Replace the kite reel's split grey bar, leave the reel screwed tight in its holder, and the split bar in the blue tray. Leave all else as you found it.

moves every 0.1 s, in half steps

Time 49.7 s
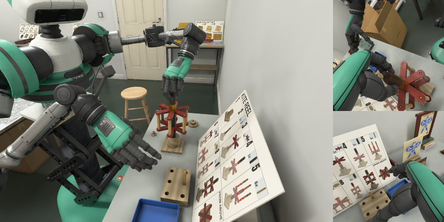C531 R484581346558575531548500412096t515488623i521606624m504606625r487607622l472604602e376593329 L503574405501600500569500572022t515473625i524435626m506436626r490460566l478461560e484538493

Lt500492498i499505498m500503498r500499498l501500499
Lt501486496i499507497m500505497r500500497l501500497
Lt501485495i499508497r500500497
L500498500t501485496i499510498m500506498r500500497l501500497
L500498500500476500500t500486496r500500497
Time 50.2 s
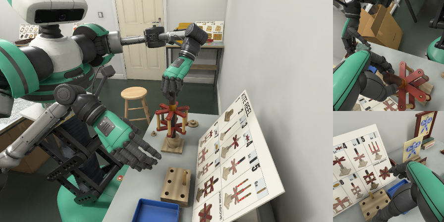C531 R484581346558575531548500412096t515488623i521606624m504606625r487607622l472604602e376593329 L503575405501600500572499570020t516471624i524435626m506437625r490460562l479461556e484539491

L501498502500444500500r500500497l501499498e493490554
L500500504500416500500i498509497r500500497l500500498
L499500506500398500500
L499500503500394500500t504486496r500499497l500500498e476462569
L498500501500398500500
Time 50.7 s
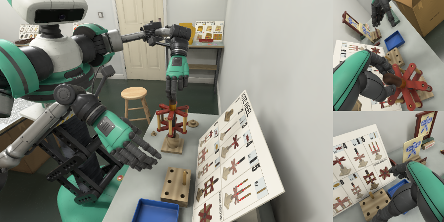C531 R484581346558575531548500412096t515488623i521606624m504606625r487607622l472604602e376593329 L504574405500600501505499600019t513471624i524437626m506437625r490460558l479461553e481533508

L498500501500400500500
L498500501501402497500t504485496r500499499l500499499
L499500503501400497500
L499502503502394499500e499454461
L501502502502388499500t504485496r499499499l500499499
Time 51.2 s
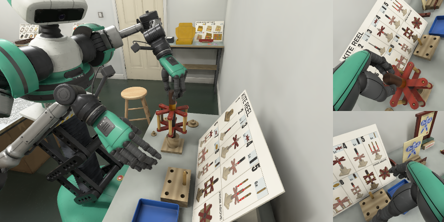C531 R484581346558575531548500412096t515488623i521606624m504606625r487607622l472604602e376593329 L503574406499600500423499564020t514471624i524436626m506437625r490459557l478459552e478522507

L500500500503386498500
L500500500503386498500e503464402
L501500502503386498500
L498500501503386498500e495484393
L498500501504386500500e483478393
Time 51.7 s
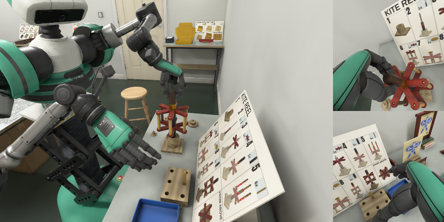C531 R484581346558575531548500412096t515488623i521606624m504606625r487607622l472604602e377594328 L503574406499600499406499466020t514471624i524436626m506437625r490458556l478459551e479515483

L498500501504390500500e471470396
L499500498504402500500e474486412
L499498498502422499500t503489498i499506499m500504499r500499500
L500498500500456500500t501497500i500502500m500501500r500499500
L501500502500494500500t500501500i500499500m500499500r500501500
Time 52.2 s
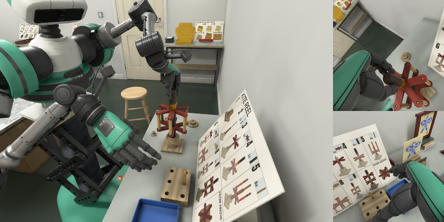C531 R484581346558575531548500412096t515488623i521606624m504606625r487607622l472604602e376593329 L503574405500600499456499410021t514472625i524436626m506437626r490457556l478459551e474513465

L499500503500534500500t500501500r500501500
L499500503500566500500t500501499i500498499m500498499e503480543
L501500502500592500500t500502500i500497500m500497500
L501500502500606500500t500504500i500495500m500495500r500500502l500501501e506484583
L499500503498612501500r500500504l500501504
